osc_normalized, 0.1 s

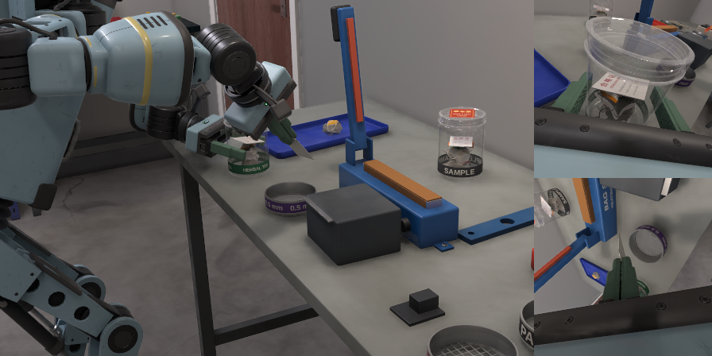R 303 -521 163, 61 20 -77, -77 -8 -63, 0. L 388 -258 54, 51 -84 -20, -85 -52 1, 81. Base. Camera -311 -1431 527, 49 79 -37, 83 -55 -6

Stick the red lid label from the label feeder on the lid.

[0.048, 0.142, 0.017, -0.007, 0.016, 0.107, 1.00, 0.000, 0.000, 0.000, 0.000, 0.000, 0.000, -0.36, 0.000, 0.000, 0.000]
